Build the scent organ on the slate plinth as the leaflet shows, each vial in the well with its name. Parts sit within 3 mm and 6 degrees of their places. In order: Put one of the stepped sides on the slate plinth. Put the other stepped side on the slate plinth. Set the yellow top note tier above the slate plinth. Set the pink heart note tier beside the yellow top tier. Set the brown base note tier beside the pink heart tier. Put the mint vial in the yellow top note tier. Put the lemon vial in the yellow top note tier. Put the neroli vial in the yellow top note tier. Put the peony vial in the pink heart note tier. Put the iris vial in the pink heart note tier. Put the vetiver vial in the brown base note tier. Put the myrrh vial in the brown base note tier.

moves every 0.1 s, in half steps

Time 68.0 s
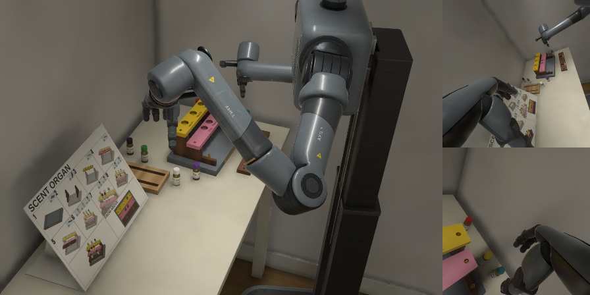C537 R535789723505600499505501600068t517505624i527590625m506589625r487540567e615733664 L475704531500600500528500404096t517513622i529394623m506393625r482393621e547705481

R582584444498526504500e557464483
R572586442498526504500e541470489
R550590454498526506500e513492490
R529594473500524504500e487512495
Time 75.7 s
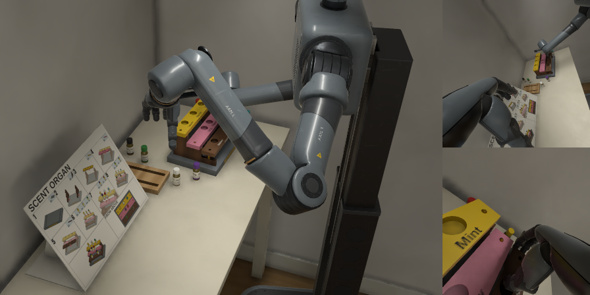C537 R523811711497600496541505591053t516513624i527583625m506583624r487542557e598740666 L475703531500600500528500404096t517513622i529394623m506393625r482393621e548705481

hold
hold
hold
R498500499
R498502499
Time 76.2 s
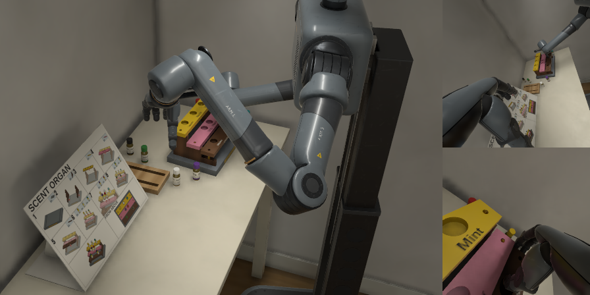C537 R523812711497600496541505591053t516513624i527583625m506583624r487542557e598740666 L475703531500600500528500404096t517513622i529394623m506393625r482393621e548705481

hold
R501502498
R501504498
R500506500
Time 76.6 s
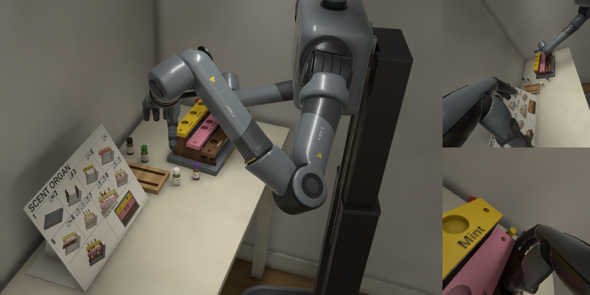C537 R523813711497600496541505591053t516513624i527583625m506583624r487542557e598740666 L475703531500600500528500404096t517513622i529394623m506393625r482393621e548705481

R500506500
R500508500
R500508500
R500510500
